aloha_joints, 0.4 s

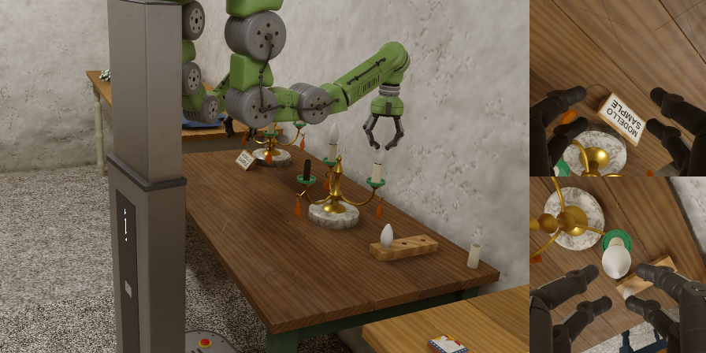R joints 3 -1 76 42 109 161 148, 537 -222 284, 0 0 -100, 74 -68 0, 35, tips 18 -26 146, 18 25 146, -18 15 143, -18 -14 143. L joints 30 -1 36 79 64 -152 -23, 440 407 159, 0 0 -100, -55 83 0, 63, tips 19 40 147, 18 -39 146, -18 -40 147, -18 40 146. Torso joints 778. Base. Camera -631 -1264 722, 55 76 -34, 82 -57 5
[0.529, -0.016, 0.628, 1.379, 1.108, -2.651, -0.405, 0.50, 0.019, 0.040, 0.147, 0.018, -0.039, 0.146, -0.018, -0.040, 0.147, -0.018, 0.040, 0.146, 0.054, -0.017, 1.330, 0.733, 1.895, 2.807, 2.584, 0.28, 0.018, -0.026, 0.146, 0.018, 0.025, 0.146, -0.018, 0.015, 0.143, -0.018, -0.014, 0.143, 0.778, 0.000, 0.000, 0.000]

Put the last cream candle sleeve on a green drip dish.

[0.529, -0.007, 0.609, 1.390, 1.109, -2.652, -0.405, 0.51, 0.019, 0.039, 0.146, 0.018, -0.040, 0.146, -0.018, -0.040, 0.147, -0.018, 0.039, 0.147, 0.213, -0.007, 1.484, 0.517, 2.034, 2.650, 1.955, 0.38, 0.018, -0.032, 0.146, 0.018, 0.031, 0.146, -0.018, 0.031, 0.146, -0.018, -0.031, 0.146, 0.779, 0.000, 0.000, 0.000]
